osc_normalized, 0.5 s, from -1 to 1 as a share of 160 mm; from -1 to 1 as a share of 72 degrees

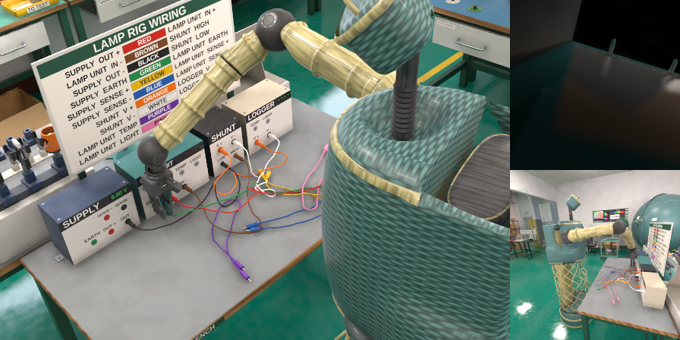R 801 -1 833, 9 -2 -100, -20 -98 0, 13. Base. Camera -321 911 2064, 50 -61 -62, -81 -58 -8

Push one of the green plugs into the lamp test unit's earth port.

[-0.001, 0.005, -0.001, 0.001, 0.003, 0.004, 0.57, 0.000, 0.000, 0.000]
